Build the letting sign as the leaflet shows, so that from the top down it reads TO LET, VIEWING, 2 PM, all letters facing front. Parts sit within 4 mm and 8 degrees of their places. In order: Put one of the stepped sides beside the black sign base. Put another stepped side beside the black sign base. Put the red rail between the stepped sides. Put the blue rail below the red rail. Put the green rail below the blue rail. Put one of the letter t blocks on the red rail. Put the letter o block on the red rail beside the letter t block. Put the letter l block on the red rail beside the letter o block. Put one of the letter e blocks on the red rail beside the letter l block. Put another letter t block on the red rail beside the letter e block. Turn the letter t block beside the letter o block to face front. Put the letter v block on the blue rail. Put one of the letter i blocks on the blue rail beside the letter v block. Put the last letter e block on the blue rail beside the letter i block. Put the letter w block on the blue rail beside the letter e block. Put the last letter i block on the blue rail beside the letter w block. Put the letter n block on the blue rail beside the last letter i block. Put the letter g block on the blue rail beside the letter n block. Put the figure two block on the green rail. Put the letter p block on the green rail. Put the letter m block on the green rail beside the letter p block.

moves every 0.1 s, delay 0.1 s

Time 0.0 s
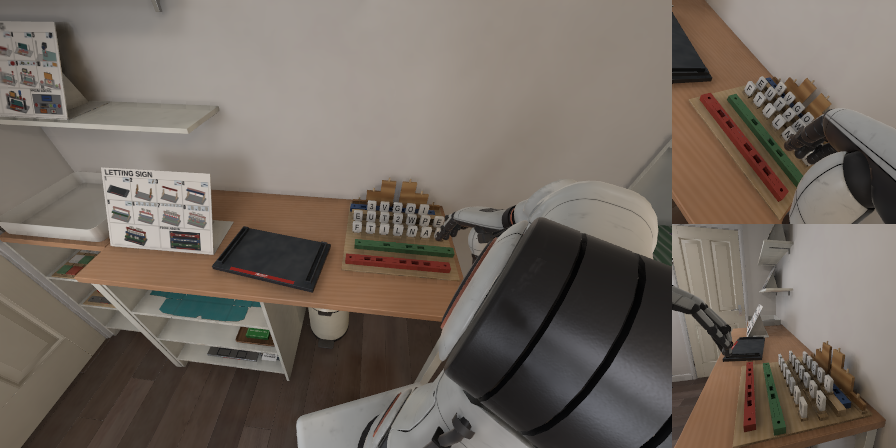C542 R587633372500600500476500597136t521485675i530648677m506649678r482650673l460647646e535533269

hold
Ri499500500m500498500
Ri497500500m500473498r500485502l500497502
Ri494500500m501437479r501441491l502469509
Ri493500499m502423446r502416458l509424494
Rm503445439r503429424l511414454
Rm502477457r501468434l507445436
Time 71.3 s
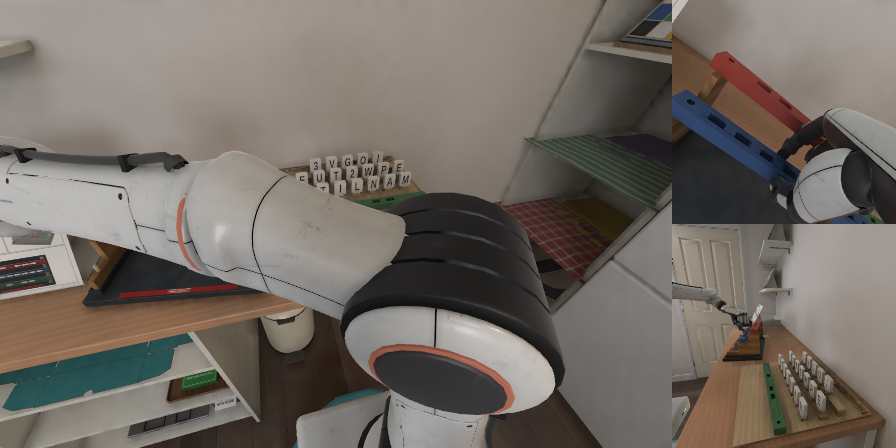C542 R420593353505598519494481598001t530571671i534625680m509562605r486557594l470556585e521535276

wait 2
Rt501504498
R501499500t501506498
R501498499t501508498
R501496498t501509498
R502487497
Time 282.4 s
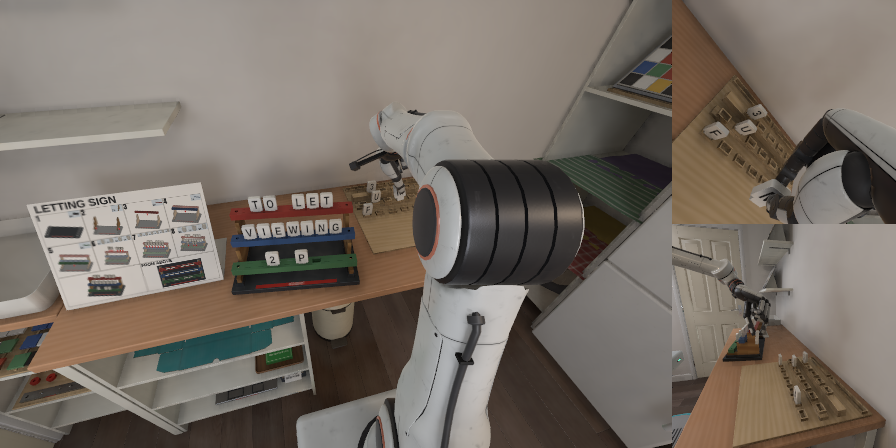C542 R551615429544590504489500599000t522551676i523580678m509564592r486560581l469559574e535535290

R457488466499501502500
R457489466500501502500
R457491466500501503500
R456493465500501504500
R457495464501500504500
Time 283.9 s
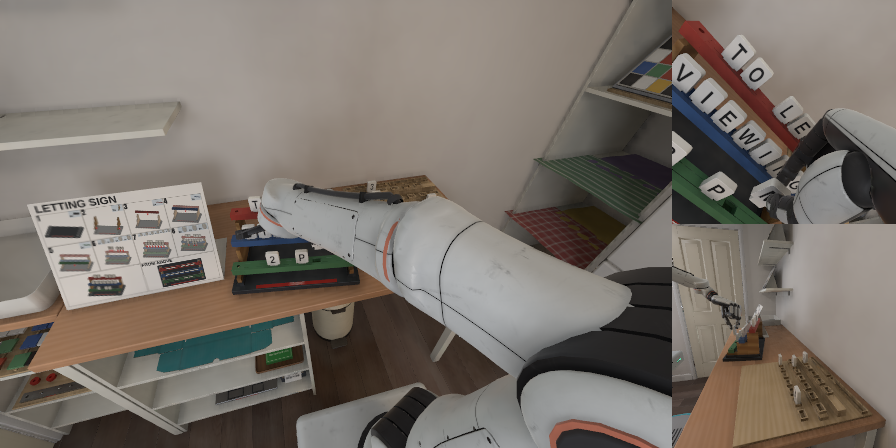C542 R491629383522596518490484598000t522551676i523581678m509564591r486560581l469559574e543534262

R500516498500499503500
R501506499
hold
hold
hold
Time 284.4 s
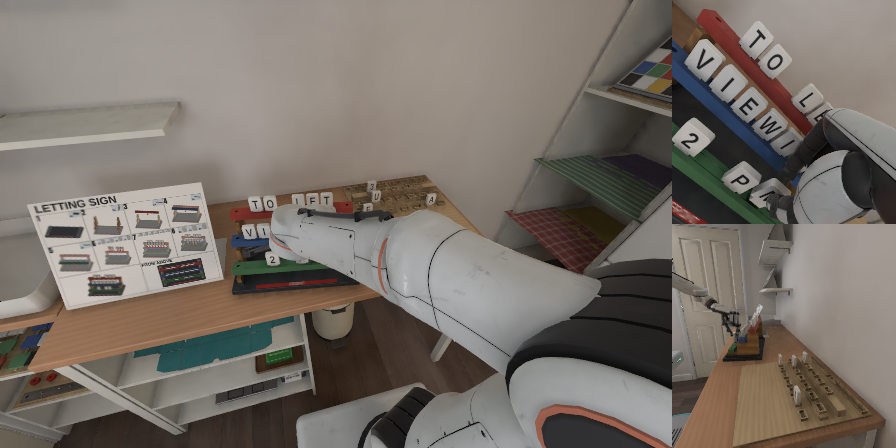C542 R491635382519596519490483598000t522551676i523581678m509564591r486560581l469559574e543534263

hold
hold
R502500501
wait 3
R501500500499500500500
R500502502497498500500
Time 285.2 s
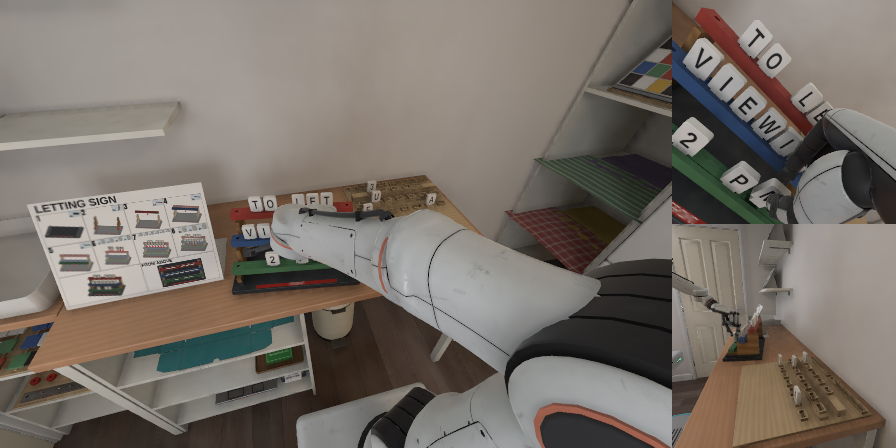C542 R491635383519596519490483598000t522551676i523581678m509564591r486560581l469559574e543534263

R499503504496497501500
R500504503
R501505500499500501500
R500505499
R500505500500500500500
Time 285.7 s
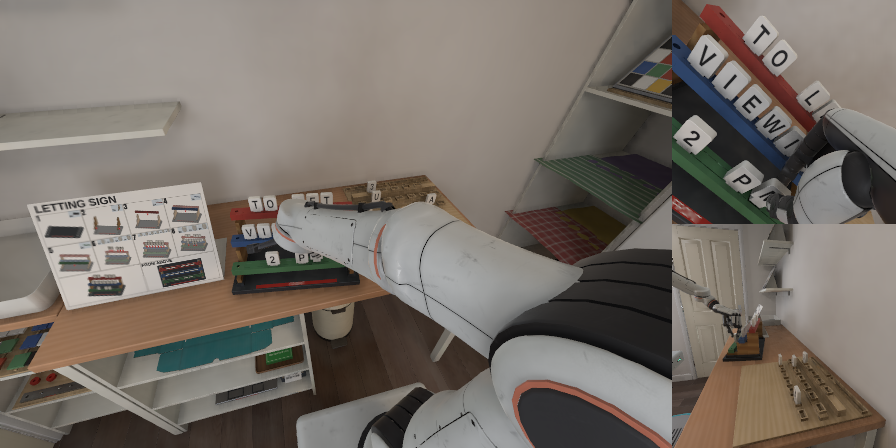C542 R491638383517597515487487598000t522551676i523581678m509564591r486560581l469559574e541534265

R501505500
R501505500
R501504499
hold
R501499500
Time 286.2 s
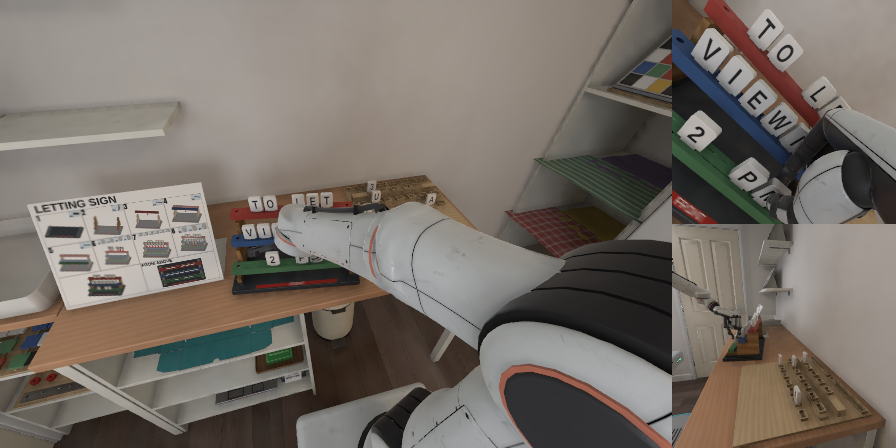C542 R491640383517597515487487598000t522552676i523581678m509564591r486560581l469559574e540533266

hold
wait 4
Rt501504499i501496499
R501499499t500501500i500499500
Rt500499500i500501500
Rt500499500i500501500
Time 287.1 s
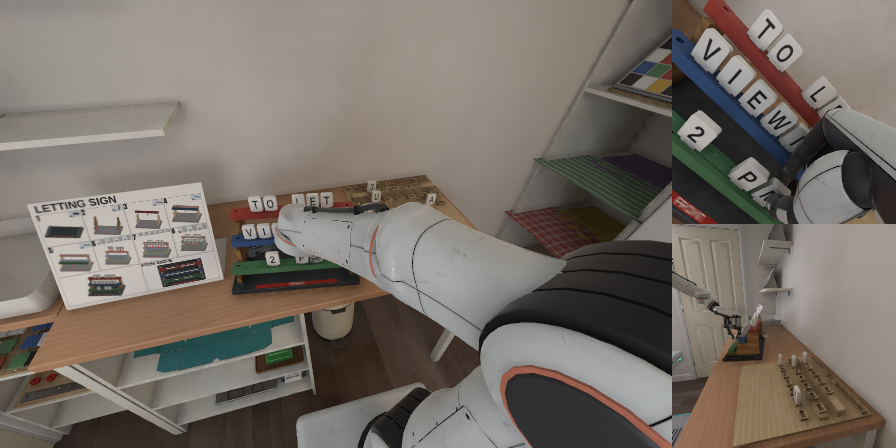C542 R491640383518597515487487598000t522551676i523581679m509564591r486560581l469559574e540534265

R500499500t500498500i500502500
R500497500t500498500i499503500
R501489499t500494500i499508500m500500503r500499502l500499502
R500479498t500488500i499512499r500498506l500500504
R496467496497501500500t500488500i499512499m500496507r500499505l500500505
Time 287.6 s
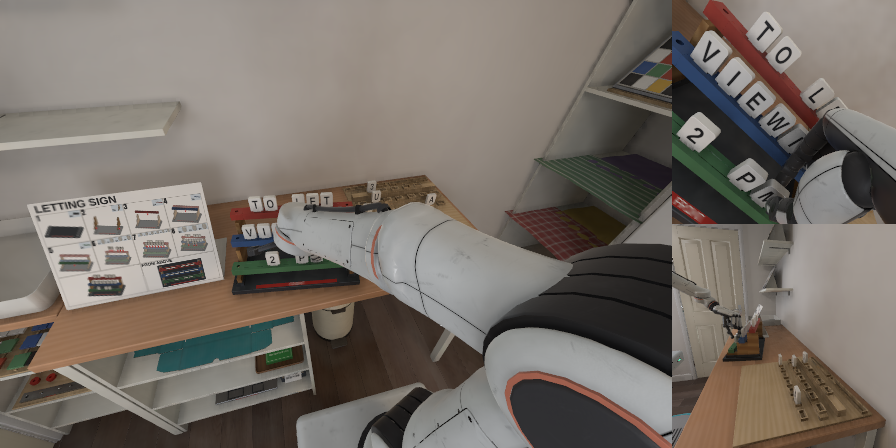C542 R491638383518597515487487598005t522548676i522585678m509564592r486559582l469558574e541534264

R490459494494501499500i499508500m500499506l500500505
R483457490492501499500m500500504r500500503l502497505
R477457487492501499500m500500503l501497505
R474459485493501499500m500500503r500500503l501498504
R473458484495501499500m500500503r500500503
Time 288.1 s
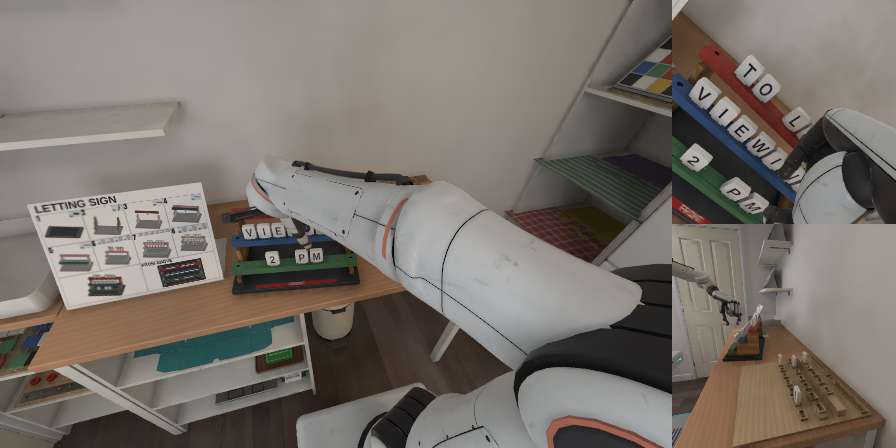C542 R484618378518598506489496599022t521536676i521598678m509562600r486558589l470556582e544534262

R474459484m500500503r500500503
R474459484499500500500m499500503r500500503
R473459483501499500500m499500503r500499502
R474460483503499500500
R474461483505499501500
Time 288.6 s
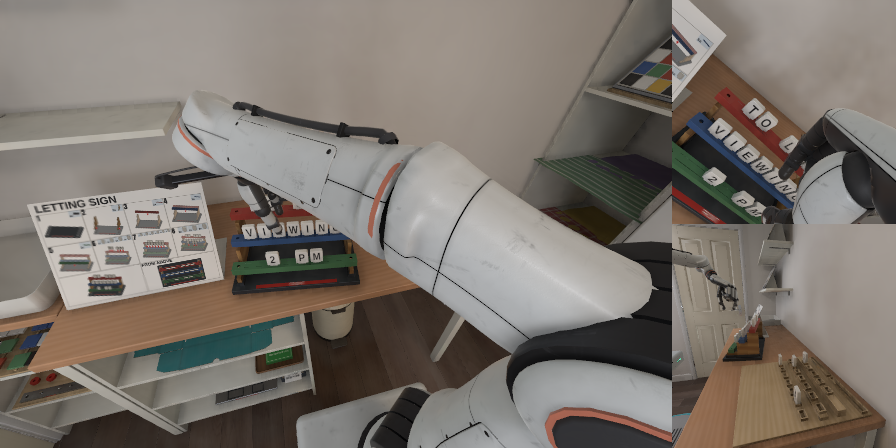C542 R468593368519598505489497599022t521536676i521598678m509561604r486557594l469555585e543534266

R475466484506499501500m500501501
R481480486505499501500
R486493490504499500500
R493500495502499500500
hold
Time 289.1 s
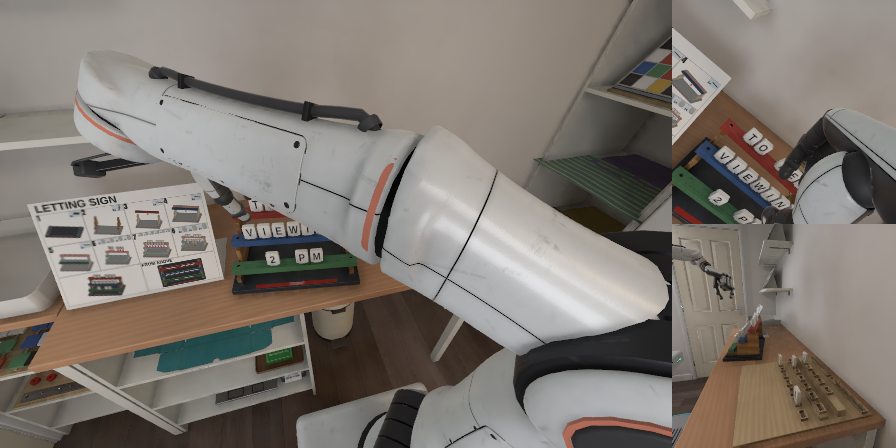C542 R457581362518597515487487598023t521536676i521598678m509562605r486557594l469555585e544534267

R501500500
hold
hold
hold
hold
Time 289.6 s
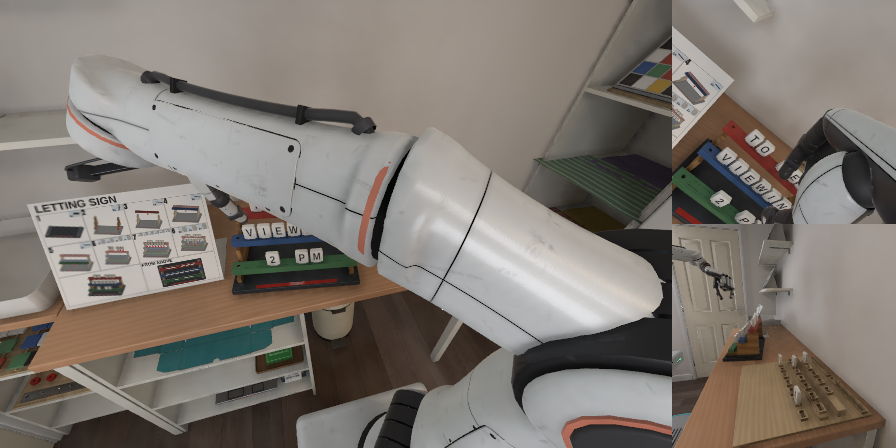C542 R457582361518597515487487598023t521536676i521598678m509562605r486557594l469555585e543534267

hold
hold
hold
hold
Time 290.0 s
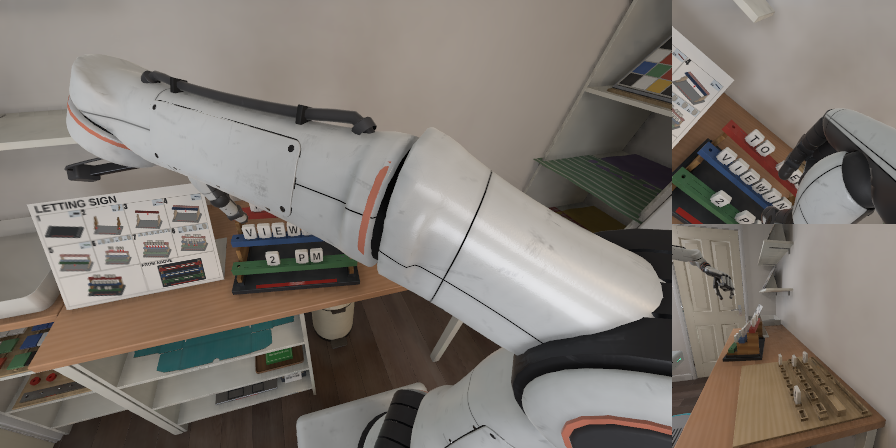C542 R457582361518597515487487598023t521536676i521598678m509562605r486557594l469555585e543534267

hold
hold
hold
hold
hold
hold
hold
hold
hold
hold
hold
hold
hold
hold
hold
hold
hold
hold
hold
hold
hold
hold
hold
hold
hold
hold
hold
hold
hold
Ri500499500l501500500
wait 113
done
